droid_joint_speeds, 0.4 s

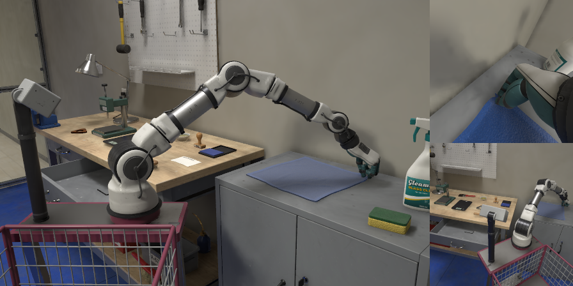R joints 60 52 -27 73 17 24 42, 465 -893 188, 30 -9 -95, -50 -86 -7, 0, tips 15 38 125, 16 58 126, 6 43 74, -10 40 66. Camera -821 -439 684, 96 6 -28, 6 -100 -3

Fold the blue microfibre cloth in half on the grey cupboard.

[-0.03, -0.06, -0.02, 0.05, -0.01, 0.01, 0.00, 1.00, 0.000, 0.007, 0.000, 0.002, -0.016, 0.000, 0.000, 0.000, 0.000, 0.000, 0.000, 0.000]
